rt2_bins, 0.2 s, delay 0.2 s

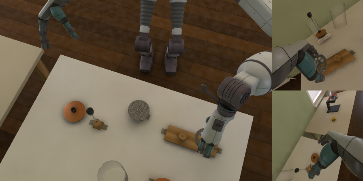R 584 -363 1140, 75 32 -58, 7 -91 -42, 119, tips 21 -14 152, 30 130 154, 6 130 155. L 844 219 912, 1 0 -100, -97 26 -1, 87, tips 22 -5 153, 30 -112 155, 6 -111 155. Base. Camera 1139 17 2011, -40 -8 -92, -11 99 -4

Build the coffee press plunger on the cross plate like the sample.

0 128 128 128 128 128 128 0 128 128 128 128 128 128 128 128 128 115 95 128 128 128 128 101 128 128 128 128 128 128 128 128 128 128 128 128
